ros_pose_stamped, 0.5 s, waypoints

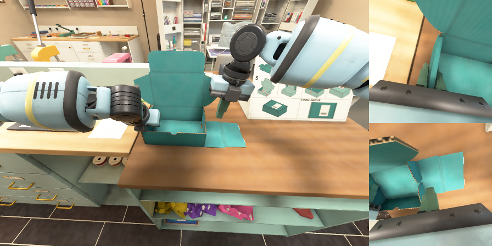R 558 -120 963, 2 12 -99, -6 -99 -12, 0. L 588 136 885, 56 -1 -83, -5 -100 -2, 13. Base. Head 0 42. Camera 225 0 1221, 74 0 -67, 0 -100 0
right_pose: {position: {x: 0.5578, y: -0.1204, z: 0.9626}, orientation: {x: -0.998, y: 0.028, z: -0.006, w: 0.062}}
right_gripper: {position: 0.0000}
left_pose: {position: {x: 0.5883, y: 0.1360, z: 0.8845}, orientation: {x: -0.956, y: 0.026, z: -0.291, w: 0.002}}
left_gripper: {position: 0.0133}
base: {forward: 0.0000, left: 0.0000, turn_left: 0.000}
head: {pan: 0.000, tilt: 0.734}

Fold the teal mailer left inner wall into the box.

right_pose: {position: {x: 0.5657, y: -0.2412, z: 0.9206}, orientation: {x: -1.000, y: -0.009, z: -0.002, w: 0.001}}
right_gripper: {position: 0.0002}
left_pose: {position: {x: 0.5918, y: 0.1383, z: 0.8732}, orientation: {x: -0.954, y: 0.025, z: -0.299, w: 0.005}}
base: {forward: 0.0000, left: -0.0001, turn_left: 0.000}
head: {pan: 0.002, tilt: 0.734}
